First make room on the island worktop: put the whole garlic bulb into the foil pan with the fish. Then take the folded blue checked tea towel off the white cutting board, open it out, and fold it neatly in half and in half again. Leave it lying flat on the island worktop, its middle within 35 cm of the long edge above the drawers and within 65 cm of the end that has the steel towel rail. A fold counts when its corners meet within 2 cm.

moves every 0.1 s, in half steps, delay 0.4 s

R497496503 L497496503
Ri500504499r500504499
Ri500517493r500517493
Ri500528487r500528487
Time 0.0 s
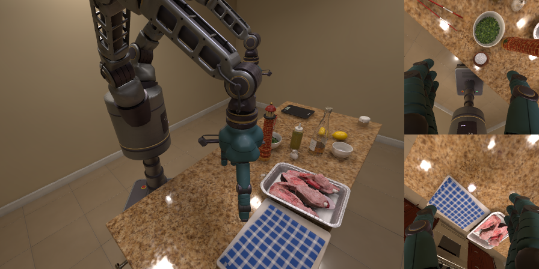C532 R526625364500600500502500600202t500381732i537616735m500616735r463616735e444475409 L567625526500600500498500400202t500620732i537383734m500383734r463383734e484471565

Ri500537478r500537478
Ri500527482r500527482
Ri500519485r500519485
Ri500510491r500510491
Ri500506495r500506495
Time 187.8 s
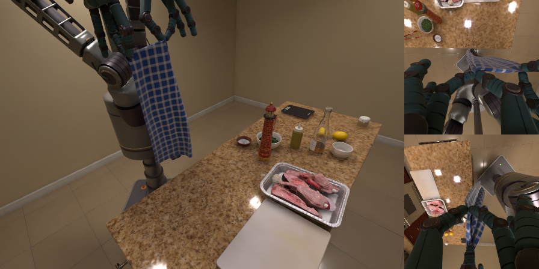C532 R431526441512599500435508575000t500473731i537636728m500502733r463624733e320461485 L465518470506600494428500430000t500525730i537376732m500497732r463376732e416435578

hold
hold
hold
hold
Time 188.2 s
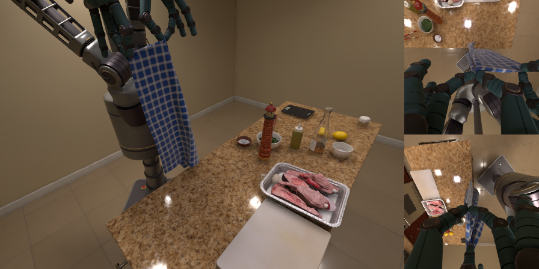C532 R431526441512599500435508575000t500473731i537636728m500502733r463624733e320461485 L465518470506600494428500430000t500525730i537376732m500497732r463376732e416435578

R496498502
hold
hold
hold
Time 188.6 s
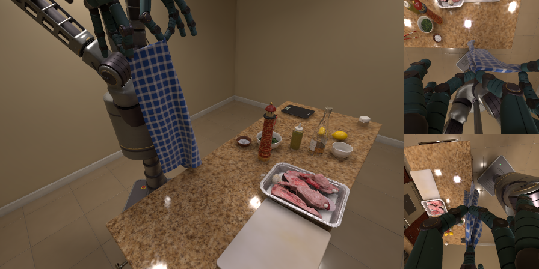C532 R431526441512599500435508575000t500473731i537636728m500502733r463624733e320461485 L465518470506600494428500430000t500525730i537376732m500497732r463376732e416435578

hold
hold
hold
hold
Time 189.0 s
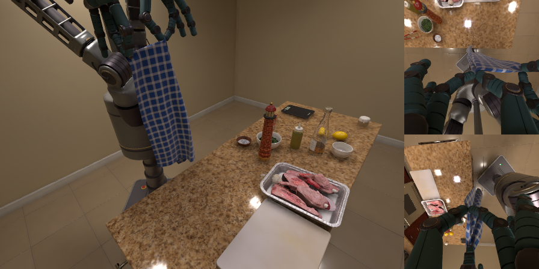C532 R431527441512599500435508575000t500473731i537636728m500502733r463624733e320461485 L465518470506600494428500430000t500525730i537376732m500497732r463376732e416435578

hold
hold
hold
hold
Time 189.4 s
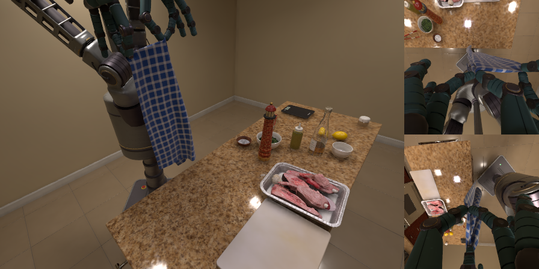C532 R431527441512599500435508575000t500473731i537636728m500502733r463624733e320461485 L465518470506600494428500430000t500525730i537376732m500497732r463376732e416435578

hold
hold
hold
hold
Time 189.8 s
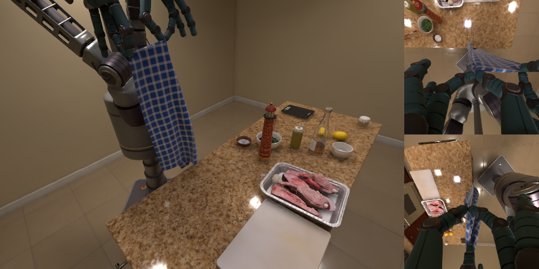C532 R431527441512599500435508575000t500473731i537636728m500502733r463624733e320461485 L465518470506600494428500430000t500525730i537376732m500497732r463376732e416435578

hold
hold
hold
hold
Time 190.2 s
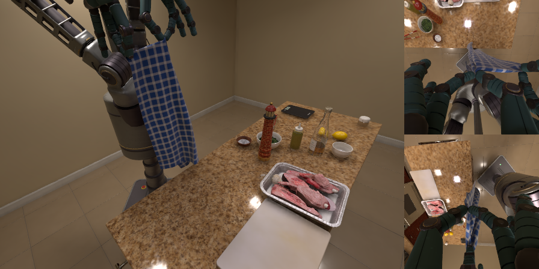C532 R431527441512599500435508575000t500473731i537636728m500502733r463624733e320461485 L465518470506600494428500430000t500525730i537376732m500497732r463376732e416435578

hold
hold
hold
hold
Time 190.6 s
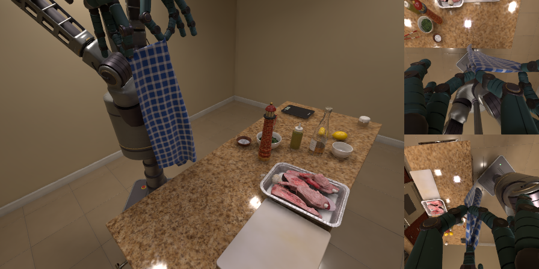C532 R431527441512599500435508575000t500473731i537636728m500502733r463624733e320461485 L465518470506600494428500430000t500525730i537376732m500497732r463376732e416435578

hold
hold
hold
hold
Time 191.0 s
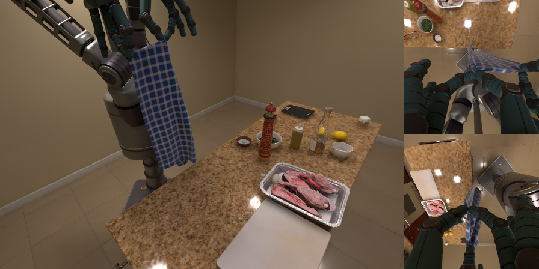C532 R431527441512599500435508575000t500473731i537636728m500502733r463624733e320461485 L465518470506600494428500430000t500525730i537376732m500497732r463376732e416435578

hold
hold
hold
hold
